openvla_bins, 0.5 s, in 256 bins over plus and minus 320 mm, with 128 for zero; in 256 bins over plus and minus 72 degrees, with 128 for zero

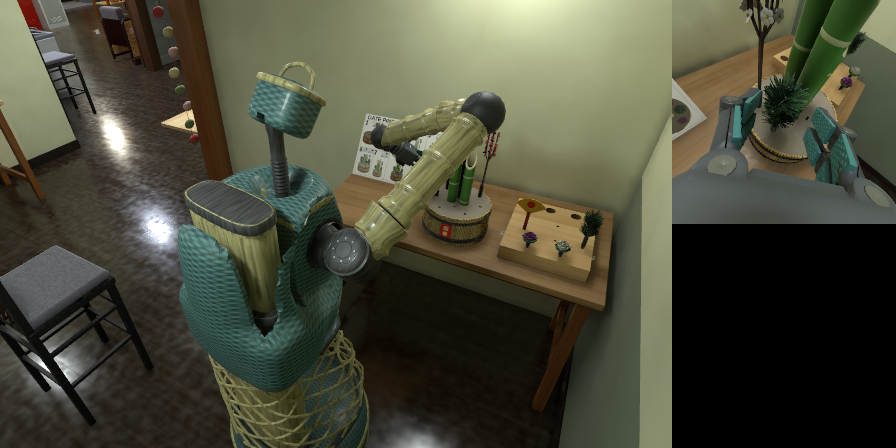R 362 -220 1653, 84 44 33, 0 60 -80, 68. Base. Camera 1020, -3 -80 -59

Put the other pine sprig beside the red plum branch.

125 130 102 128 126 126 168 128 128 128
